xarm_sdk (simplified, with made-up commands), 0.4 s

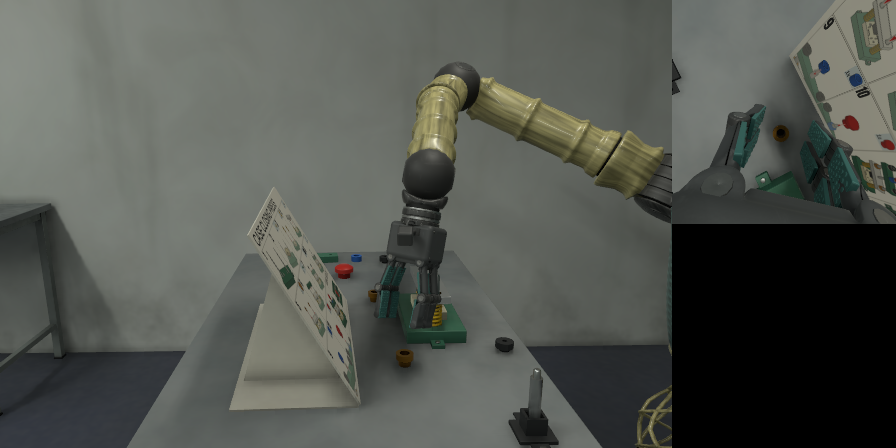R 720 -15 98, 23 20 -95, 64 -77 -1, 58. Camera 946 785 439, -14 -96 -22, -99 15 -2
arm.set_servo_cartesian([720.3, -14.6, 97.8, -179.6, -17.4, 39.7])
arm.set_gripper_position(439)

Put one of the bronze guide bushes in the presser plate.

arm.set_servo_cartesian([725.1, -14.0, 84.1, -179.9, -17.8, 37.2])
